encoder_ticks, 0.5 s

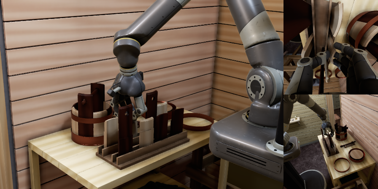R joints 20 29 46 118 -63 58 40, 530 93 130, 11 -21 -97, 99 2 11, 3, tips 0 -12 173, 30 17 177, 0 14 176, -30 17 177. Torso joints 804. Base. Camera -373 1008 630, 65 -69 -31, -73 -69 2
2278,2383,2575,3392,1331,2713,2502,3,0,-12,173,30,17,177,0,14,176,-30,17,177,804,0,0,2048

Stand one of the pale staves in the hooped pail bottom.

2323,2323,2611,3373,1392,2758,2396,0,0,7,163,30,4,172,0,5,172,-30,4,172,804,0,0,2048
